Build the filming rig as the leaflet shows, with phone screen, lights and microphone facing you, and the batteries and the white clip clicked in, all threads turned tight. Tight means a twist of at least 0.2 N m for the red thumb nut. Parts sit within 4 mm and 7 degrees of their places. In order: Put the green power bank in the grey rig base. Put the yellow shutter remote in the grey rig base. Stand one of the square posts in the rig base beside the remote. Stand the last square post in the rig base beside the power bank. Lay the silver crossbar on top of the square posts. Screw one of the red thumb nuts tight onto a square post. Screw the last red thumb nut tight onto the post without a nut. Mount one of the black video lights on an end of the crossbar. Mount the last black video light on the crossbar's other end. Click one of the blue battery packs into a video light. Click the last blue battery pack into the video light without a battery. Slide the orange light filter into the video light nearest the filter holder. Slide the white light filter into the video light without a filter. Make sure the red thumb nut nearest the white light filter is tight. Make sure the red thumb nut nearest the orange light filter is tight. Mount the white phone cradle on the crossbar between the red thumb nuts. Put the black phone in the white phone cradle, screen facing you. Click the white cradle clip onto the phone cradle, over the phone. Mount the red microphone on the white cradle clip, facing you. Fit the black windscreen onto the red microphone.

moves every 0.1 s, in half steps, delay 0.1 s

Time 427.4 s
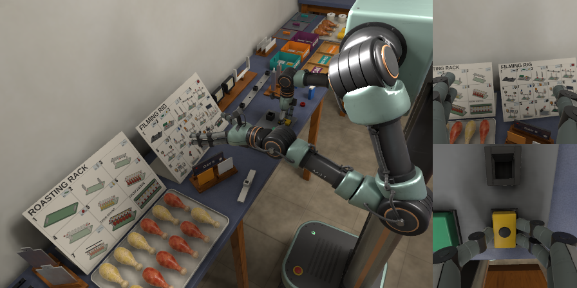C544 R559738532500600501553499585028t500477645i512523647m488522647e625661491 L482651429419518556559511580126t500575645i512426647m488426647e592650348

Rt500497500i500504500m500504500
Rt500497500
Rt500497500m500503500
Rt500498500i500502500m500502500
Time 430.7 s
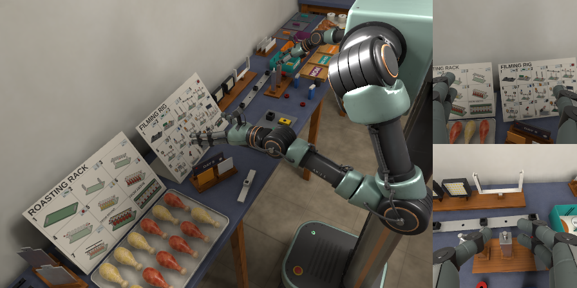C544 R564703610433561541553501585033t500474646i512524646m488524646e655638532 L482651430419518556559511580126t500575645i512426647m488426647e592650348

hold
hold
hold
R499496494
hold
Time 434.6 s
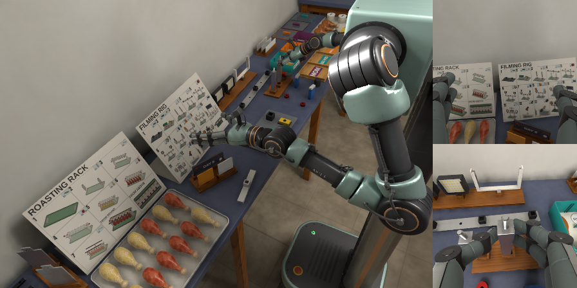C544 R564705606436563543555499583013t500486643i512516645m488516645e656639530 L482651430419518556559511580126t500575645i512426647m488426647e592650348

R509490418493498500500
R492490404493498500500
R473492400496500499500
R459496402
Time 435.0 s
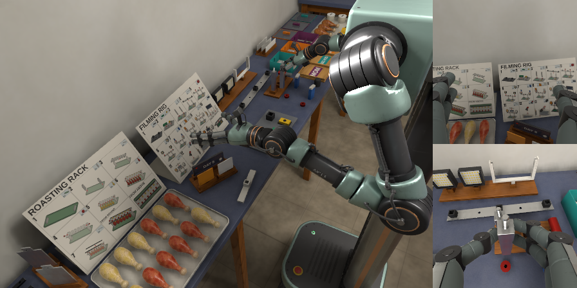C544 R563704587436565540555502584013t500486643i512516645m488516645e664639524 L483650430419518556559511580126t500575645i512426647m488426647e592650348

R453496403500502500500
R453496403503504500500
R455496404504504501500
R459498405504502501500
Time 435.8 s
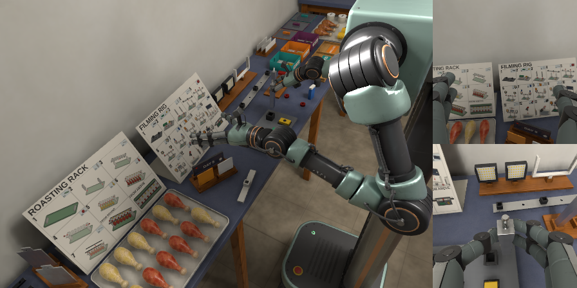C544 R546704548438563546558498581013t500486643i512516645m488516645e652657484 L482650429419518556559511580126t500575645i512426647m488426647e592650348

R487504456
R493502478
hold
hold
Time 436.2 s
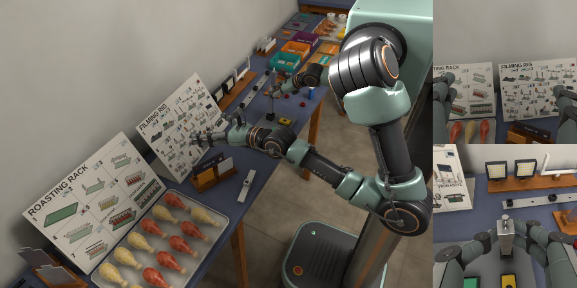C544 R544705542437563546558498581013t500486643i512516645m488516645e649658476 L482651429419518556559511580126t500575645i512426647m488426647e592650348

hold
hold
R501498498
hold
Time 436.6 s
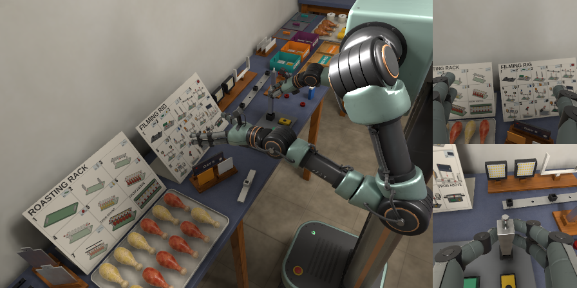C544 R544705542437563546558498581013t500486643i512516645m488516645e649658476 L482651429419518556559511580126t500575645i512426647m488426647e592650348

R503500500
hold
hold
hold
R501500498501502498500
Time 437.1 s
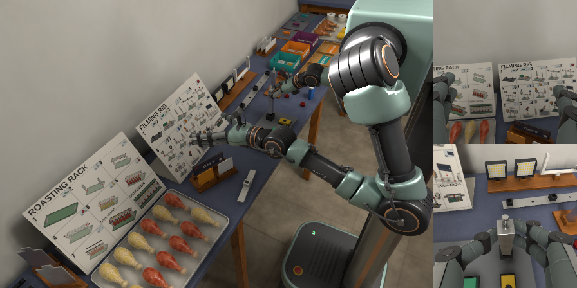C544 R544705542437563546558498581013t500486643i512516645m488516645e649658476 L482651429419518556559511580126t500575645i512426647m488426647e592650348

R498502499
R498506499503502500500
R500508500
R501508498
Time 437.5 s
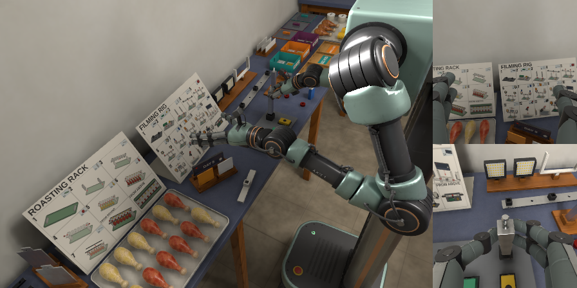C544 R544706542438563548559497581013t500486643i512516645m488516645e648658475 L482651429419518556559511580126t500575645i512426647m488426647e592650348

R500508500
R500508500
R503508500
R503508500
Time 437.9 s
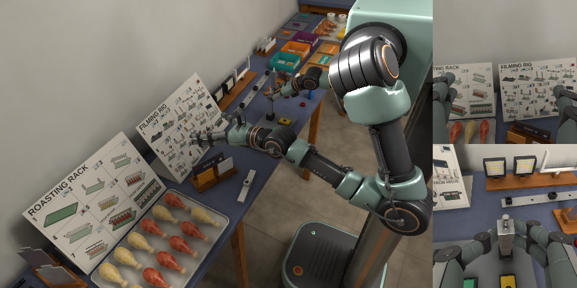C544 R544708542438563548559497580013t500486643i512516645m488516645e647658475 L482651429419518556559511580126t500575645i512426647m488426647e592650348

R503510500
R500510500
R500508500
R500508500
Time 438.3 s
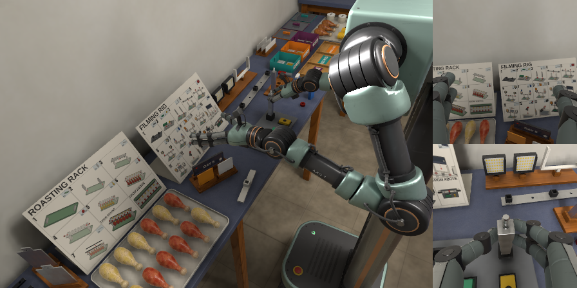C544 R544711542438562548559497580013t500486643i512516645m488516645e647658475 L482651429419518556559511580126t500575645i512426647m488426647e592650348

R503510500
R503510500
R503508500
R501508498
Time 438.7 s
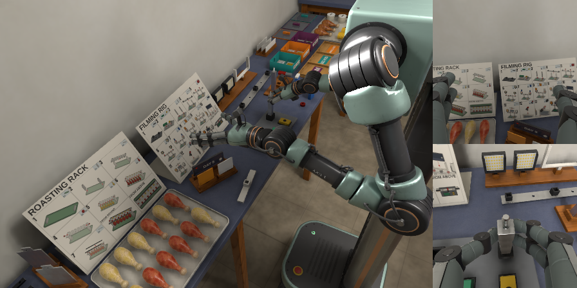C544 R544713542438562548559497580013t500486643i512516645m488516645e647659475 L482651429419518556559511580126t500575645i512426647m488426647e592650348

R501510498
R502506501
R502502501
Rt500530483i500474488m500473487
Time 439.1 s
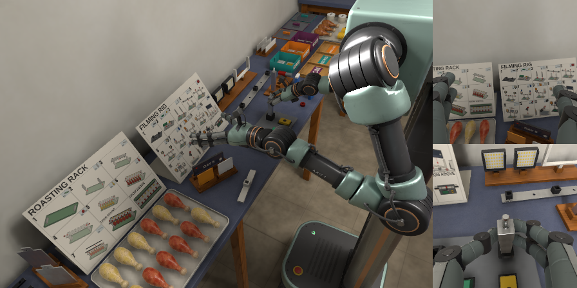C544 R544715542438562548559497580013t500486643i512516645m488516645e646659475 L482651429419518556559511580126t500575645i512426647m488426647e592650348

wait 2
R500500500t500516493i500486495m500486495
Rt500501500i500499500m500499500
Rt500499500i500501500m500501500
R503500500t500498500i500502500m500502500
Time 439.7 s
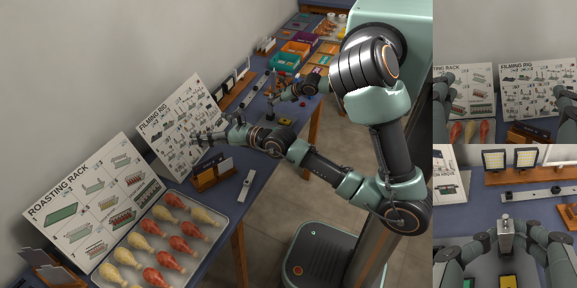C544 R544715542438562548559497580017t500484644i512518646m488518646e646659475 L482651429419518556559511580126t500575645i512426647m488426647e592650348

Rt500498499i500502499m500502499
R500496500m500502500
R500482500
R499464502t500497500i500503500m500503500
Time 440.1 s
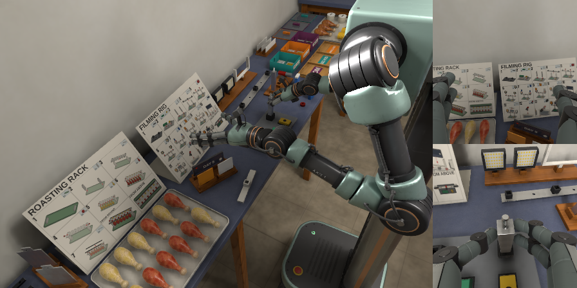C544 R544713542438562548559497580021t500482643i512519645m488520646e647659475 L482651429419518556559511580126t500575645i512426647m488426647e592650348

R495450514499498502500t500495502i500504501m500504501
R492444531499496502500t500495502i500504501
R498444558498496503500t500496502
R509450577498496503500t500497501m500502500
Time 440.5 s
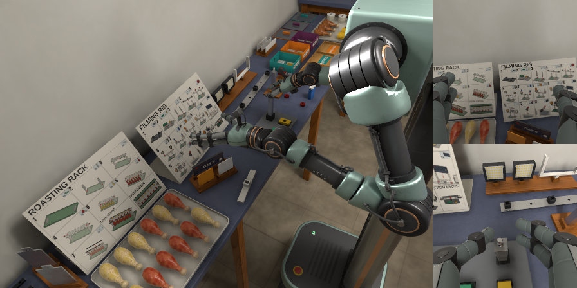C544 R543703548437562546558498582029t500477645i512523646m488523647e650658484 L482651429419518556559511580126t500575645i512426647m488426647e592650348

R523460589498496503500
R533472592500496503500m500501500
R537484593500496503500i500501500
R539492591
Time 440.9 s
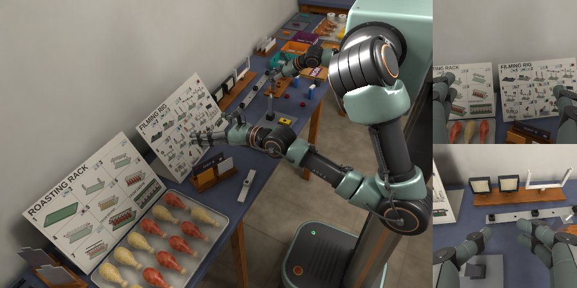C544 R549697568434561543555500584032t500475645i512524646m488524647e659649510 L482650430419518556559511580126t500575645i512426647m488426647e592650348

R536500591500498500500
R533508592
R523516585
R513522575500498500500
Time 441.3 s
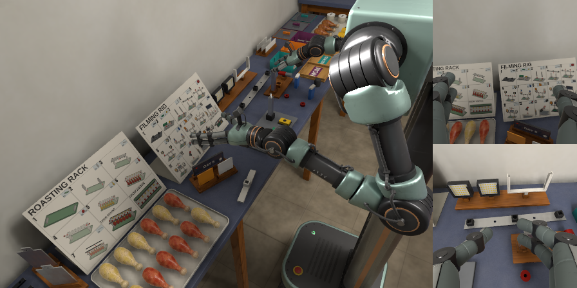C544 R555698588433562542554500584032t500475645i512524646m488524647e660641524 L482650430419518556559511580126t500575645i512426647m488426647e592650348

R502524553
R497520532
R497510510
hold
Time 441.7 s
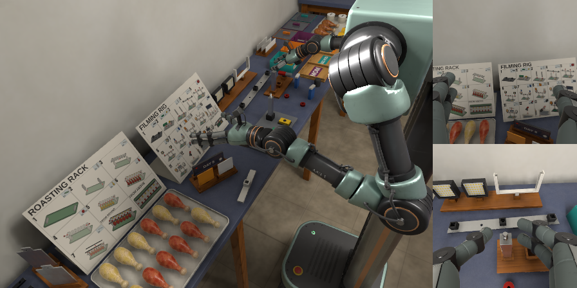C544 R555703596433561541553501585032t500475645i512524646m488524647e655643526 L482651430419518556559511580126t500575645i512426647m488426647e592650348

hold
hold
hold
R500516497501500498500
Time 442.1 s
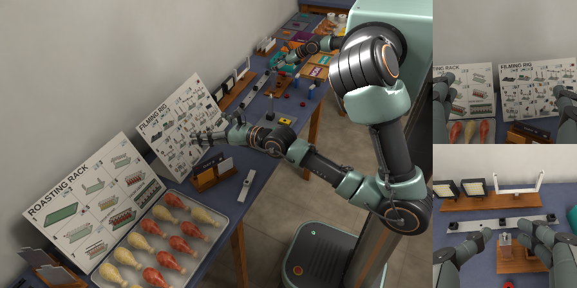C544 R555703596433562542553500585032t500475645i512524646m488524647e655643526 L482650430419518556559511580126t500575645i512426647m488426647e592650348

R500534497501498498500
R500542497
R500542497t500504500i500497500m500496500
R501536496t500511500i500489500m500489500
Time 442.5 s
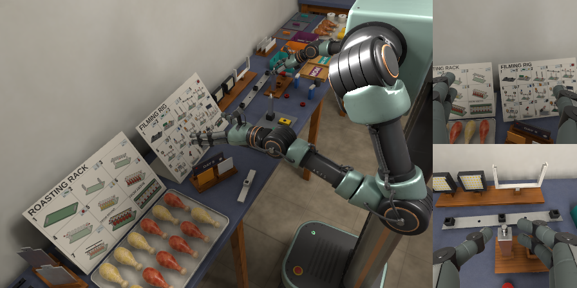C544 R555711596433562541552500585031t500476645i512524646m488524647e650647523 L482651430419518556559511580126t500575645i512426647m488426647e592650348

R501522498t500509497i500494498m500493498
R501510498t500502500i500499500m500498500
Rt500502500i500499500m500498500
Rt500516494i500488497m500487496
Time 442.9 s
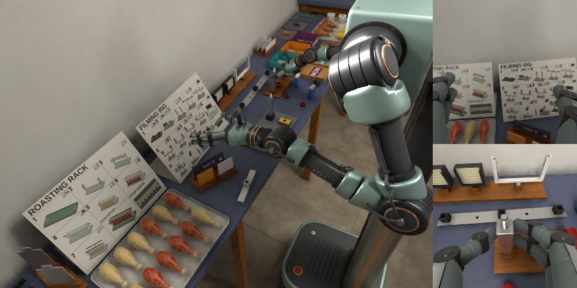C544 R555715596433562541552500585019t500482645i512519646m488518646e648648522 L482651430419518556559511580126t500575645i512426647m488426647e592650348

Rt500529485i500477491m500477490
Rt500533479i500473487m500472486
Rt500532480
Ri500473487m500472486
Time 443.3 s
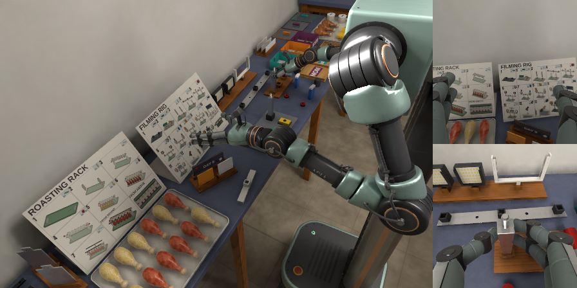C544 R555715596433562541552500585013t500486644i512516646m488516646e648648522 L482651430419518556559511580126t500575645i512426647m488426647e592650348

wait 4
R501496498
R501494498
hold
hold
hold
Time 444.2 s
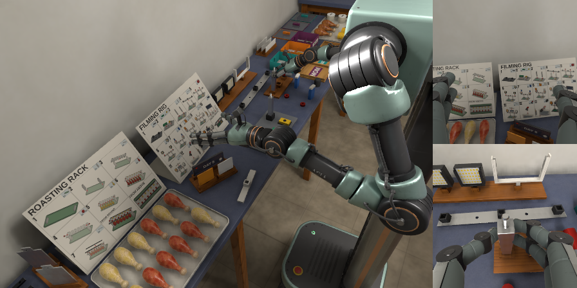C544 R555714596433562541552500585013t500486644i512516646m488516646e648648522 L482651430419518556559511580126t500575645i512426647m488426647e592650348

R501494496500502500500
R501488496503504500500
R501474496
R501464496
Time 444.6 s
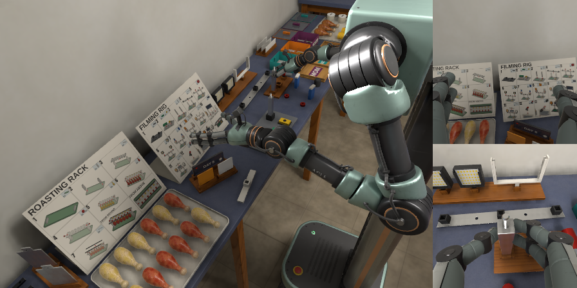C544 R555712596434562543554499584013t500486644i512516646m488516646e650647522 L482651430419518556559511580126t500575645i512426647m488426647e592650348

R500460497
R501462498
R501476498
hold
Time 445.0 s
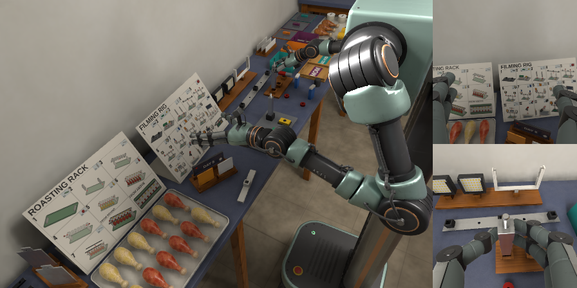C544 R555705596434562543554499584013t500486644i512516646m488516646e653645524 L482650430419518556559511580126t500575645i512426647m488426647e592650348

hold
R493496478500492497500
R485494455501480496500
R476490434502468497500
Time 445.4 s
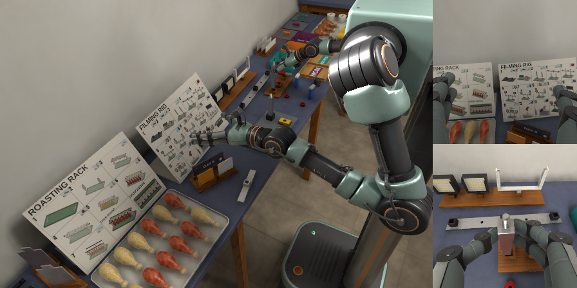C544 R553705592433563539548498588013t500486644i512516646m488516646e654645524 L482651430419518556559511580126t500575645i512426647m488426647e592650348

R470488418504458498500
R463486407504450501500
R458482404505446503500
R454480402507442505500
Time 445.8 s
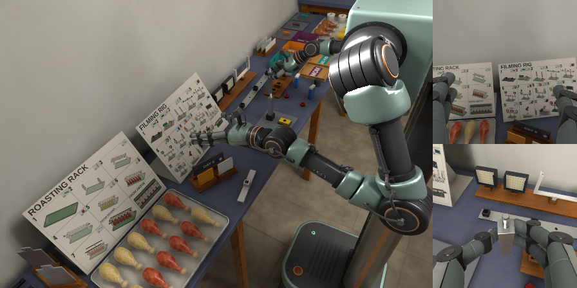C544 R545703572423562516516494599013t500486644i512516646m488516646e654646521 L482650430419518556559511580126t500575645i512426647m488426647e592650348

R453482400507440500500
R452486398507438497500
R455490397503440495500t500531482
R458494397500442493500
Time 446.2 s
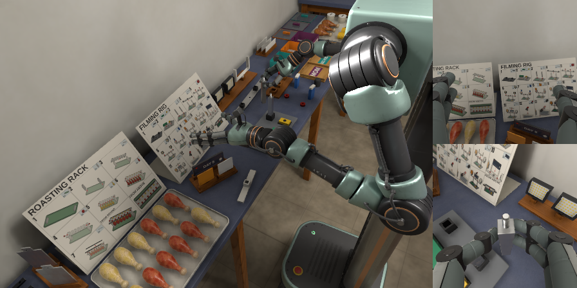C544 R535700550424563484472490596013t500486644i512516646m488516646e646651518 L482651430419518556559511580126t500575645i512426647m488426647e592650348

R458500400500446490500
R460504398497448490500
R463508396495448494500
R470512403492454497500
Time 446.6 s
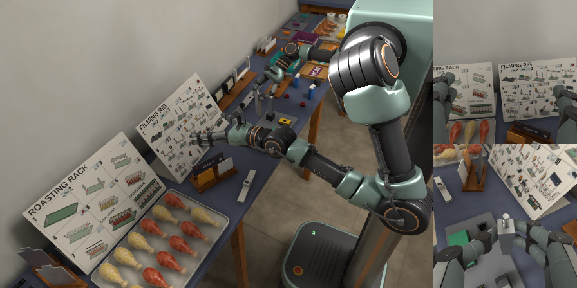C544 R527702528439566456437494578013t500486644i512516646m488516646e629657511 L482651430419518556559511580126t500575645i512426647m488426647e592650348

R474514413491458499500
R483514437493466503500
R491510461494476505500
R497506480495488504500
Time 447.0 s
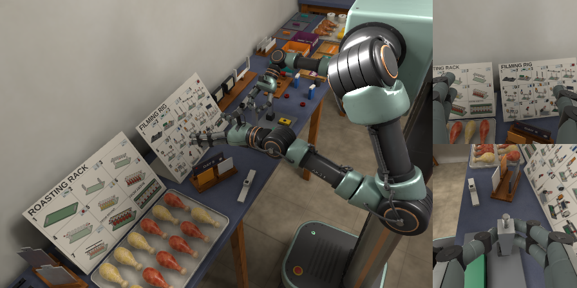C544 R523705513452562438420497560013t500486644i512516646m488516646e617658506 L482651429419518556559511580126t500575645i512426647m488426647e592650348

R502500494499496502500
hold
hold
hold
